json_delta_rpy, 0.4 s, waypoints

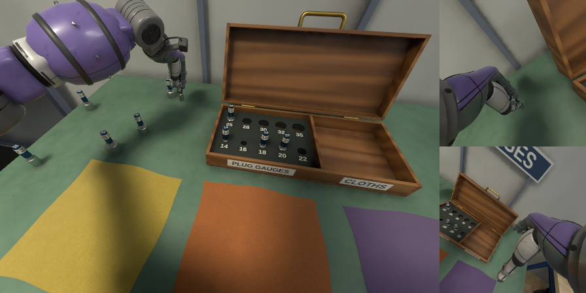R 390 -352 403, 0 0 -100, 100 0 0, 96, tips 15 -12 123, 21 106 124, 4 106 125, -13 107 122. L 674 213 88, 0 0 -100, -100 0 0, 7, tips 15 -34 124, 21 -56 126, 4 -57 126, -13 -49 122. Base. Head 9 49. Camera 184 12 386, 65 10 -75, 15 -99 0

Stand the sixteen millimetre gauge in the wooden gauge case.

{"right": {"position": {"x": -0.2, "y": -0.1, "z": 0.1}}, "left": {"position": {"x": -10.5, "y": -15.1, "z": 59.0}, "grip": 0.00, "thumb": {"thumb_x": 2.0, "thumb_y": -18.8, "thumb_z": -6.9}, "index": {"index_x": -0.5, "index_y": 11.5, "index_z": -4.1}, "middle": {"middle_x": 0.6, "middle_y": 7.3, "middle_z": -3.1}, "ring": {"ring_x": 0.0, "ring_y": 0.1, "ring_z": 0.0}}, "base": {"forward": 0.1, "left": 0.0, "turn_left": 0.0}}
